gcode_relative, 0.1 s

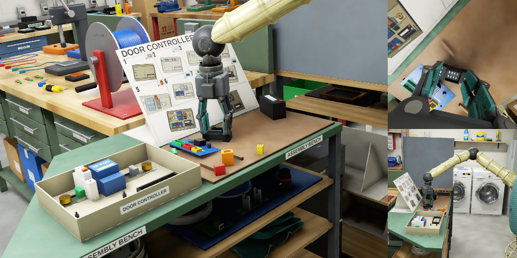R 857 -225 51, 0 0 -100, -87 -49 0, 52. Camera -14 570 487, 72 -59 -35, -66 -75 -10

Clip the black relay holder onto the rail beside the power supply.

G91 G1 X0.0 Y0.0 Z0.0 A0.0 B0.0 C0.0 S12.1
